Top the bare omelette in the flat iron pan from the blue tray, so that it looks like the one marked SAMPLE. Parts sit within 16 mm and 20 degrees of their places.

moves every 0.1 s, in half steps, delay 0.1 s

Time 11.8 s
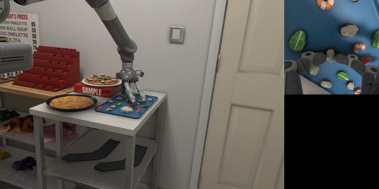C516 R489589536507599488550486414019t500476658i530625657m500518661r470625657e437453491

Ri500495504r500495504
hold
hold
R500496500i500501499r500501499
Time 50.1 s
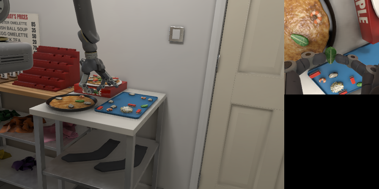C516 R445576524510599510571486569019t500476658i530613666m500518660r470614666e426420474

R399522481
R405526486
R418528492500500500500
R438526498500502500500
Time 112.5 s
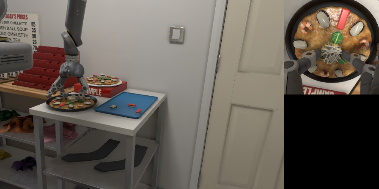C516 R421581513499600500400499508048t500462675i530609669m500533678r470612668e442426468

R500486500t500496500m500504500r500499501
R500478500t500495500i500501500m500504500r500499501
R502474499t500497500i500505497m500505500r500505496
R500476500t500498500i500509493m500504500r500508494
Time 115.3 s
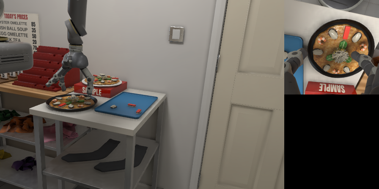C516 R430568500497600501402496521104t500430676i530622660m500557678r470624657e444415451

R571506448501520504500t500509500m500488495
R573510469501520504500t500510500m500488489
R574514489501520504500t500510500m500487483
R578518506501522504500t500510500m500489487
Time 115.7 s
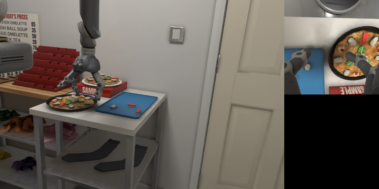C516 R445569490493600503407492536078t500440676i530622660m500541671r470624657e451415437

R581522528501522504500t500510499m500491492
R581524547502520503500t500510496m500497497
R576526560502520503500t500512490m500497499
R565528562504520502500t500512486
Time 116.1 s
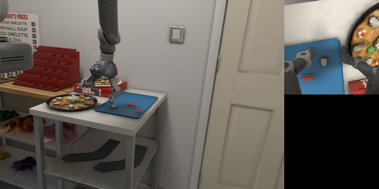C516 R461573495490599505413489549058t500449675i530622660m500531660r470624657e462425434

R549530552504516502500t500512485
R531530537503512501500t500509493
R515526519t500499503i500500499m500496499r500496504
R503522505502502499500t500497502i500503497m500500501r500501500
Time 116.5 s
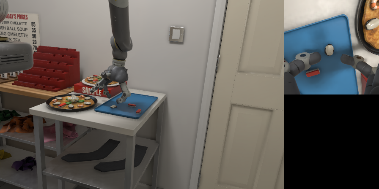C516 R473581507488599508421486560041t500465660i530622660m500530660r470624657e468436439

R498516501t500500497
R500510500t500503495m500502501
R500506500t500504496m500501500
Rt500503499r500501499
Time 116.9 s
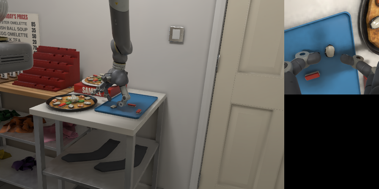C516 R473584507489599508421486560041t500465659i530621660m500529660r470624658e469439440

Rt500503500
Rt500502500i500505496r500502498
R500502500t500505500i500504497m500496500r500502498
R499514498t500505500m500495500
R497526499t500505500m500495500
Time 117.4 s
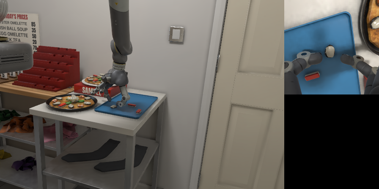C516 R473584507489599509421486560038t500468658i530624658m500529660r470623659e469439441

R498522501t500504500m500495500r500502498
R500512500m500495500
Rt500503500m500495500
Rt500503500m500495500
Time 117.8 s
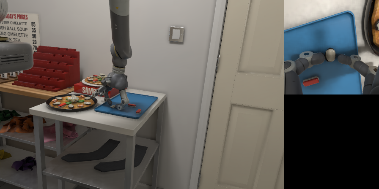C516 R473588508489599508421486560028t500473658i530623659m500524660r470622659e470442442

R500500500t500504499m500495500
Rt500504499m500495500
Rt500504499m500495500
Rt500500499m500499499
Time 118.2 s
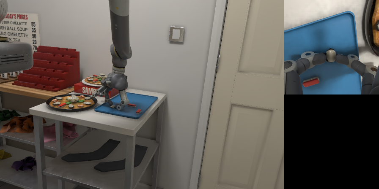C516 R473589507489599509421486560018t500476658i530623659m500518660r470622659e470442442

Rt500500499i500499500m500497498r500500499
Ri500498502r500499501
Rt500502499i500497502m500496498r500498502
Ri500499501
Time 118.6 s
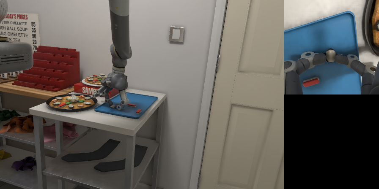C516 R473589507489599509421486560018t500476658i530620661m500517660r470619662e470442442

hold
R500496500t500502500r500499501
R500490500500502500500
R493482500500508500500e496488493
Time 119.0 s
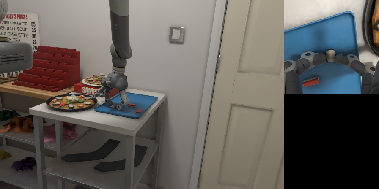C516 R473589507489599509421486560018t500476658i530618663m500517660r470619662e470442442

R484478501500516500500
R472474504500524500500
R458474506500530500500
R451474506500534500500
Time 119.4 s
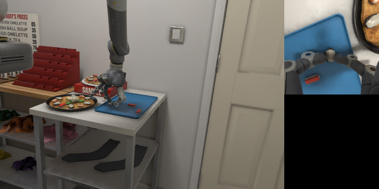C516 R469584508490599510429486569017t500476658i530618663m500517660r470618663e467437442

R447476506500534500500
R442478507500532500500
R441482508498532501500
R442486507498532501500
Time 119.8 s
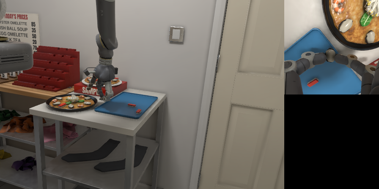C516 R459579509493599512446486583017t500476658i530619662m500517660r470618663e457427448

R442490507500532500500
R442494507500534500500
R442496507500534500500
R443498509500532500500
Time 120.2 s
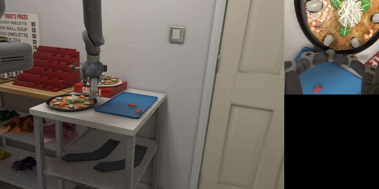C516 R445576511496599513472486595017t500476658i530619662m500517660r470618663e444420457

R442498507500532500500
R442500507500532500500
R443500509500532500500
R448504505500534500500
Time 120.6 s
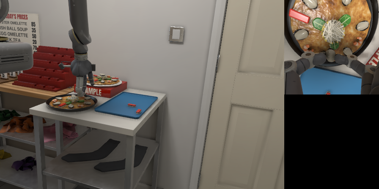C516 R432576513500599514497486599017t500476658i530619662m500517660r470618663e429416467

R457506504500532500500
R469512504499526498500
R481516503499520498500
R489514502500510500500
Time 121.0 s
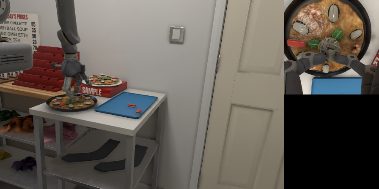C516 R423577514503599514519486597017t500476658i530619662m500517660r470618663e414415475

R497510499
hold
hold
hold
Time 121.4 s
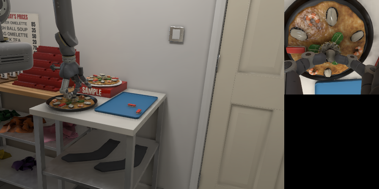C516 R421580514504599514526486596017t500476658i530619662m500517660r470618663e412417477

R500502500t500501499m500499499
R499502498t500500499m500499500
R499500498t500498500m500502500
R500496500t500497500m500503500
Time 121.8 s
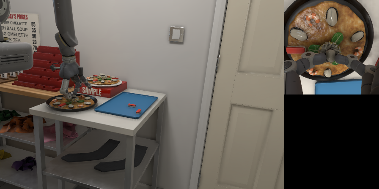C516 R421580514504599514525486596018t500476658i530619662m500517660r470618663e412417478

R500490500t500495500m500505500
R503486501t500497500i500503497m500507500r500503497
R512484499i500504496r500505496
R527486501498502501500i500505495r500505495
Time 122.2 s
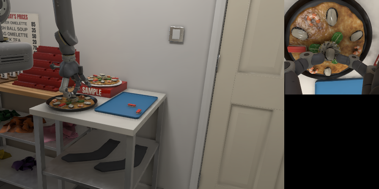C516 R421578514504599514525486596026t500472658i530619662m500521660r470619662e412415476

R547490502i500505496r500505496
R564494503498502501500t500501500i500508493r500505496
R580498502497502502500
R590500503496502501500i500504496
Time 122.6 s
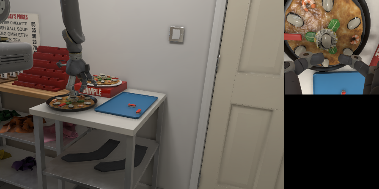C516 R429576514504599513526487596030t500472658i530619662m500525660r470620661e420415472

R593500503r500502498
R592500504498502501500i500501499
R593502503498502501500i500504496
R595504502498502501500
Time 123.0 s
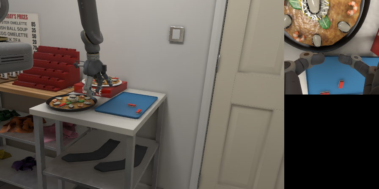C516 R448576515503599510528489595029t500473658i530621660m500525660r470624657e436419466

R593506503498502501500i500504496
R593508503497502499500
R592512501497502499500
R590516503497504499500i500504496e551542483
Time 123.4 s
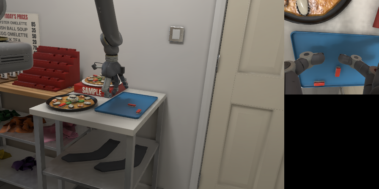C516 R469577515502600508529492595029t500473658i530622659m500525660r470625657e448426461

R582518504e547544488
R572520503498502501500i500503497e536542496
R552516502
R532512501
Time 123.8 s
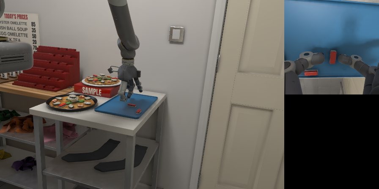C516 R489581516502600506531494595029t500473658i530622659m500525660r470625657e458435459

R516504502i500503497
hold
hold
hold
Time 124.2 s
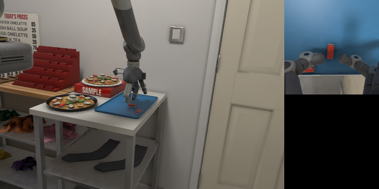C516 R495583516501600505532494595029t500473658i530621660m500525660r470625657e460438459

R502514499499504498500t500505500m500495500
R502526499
R500524500500502500500m500495500
R500512500t500503500m500495500
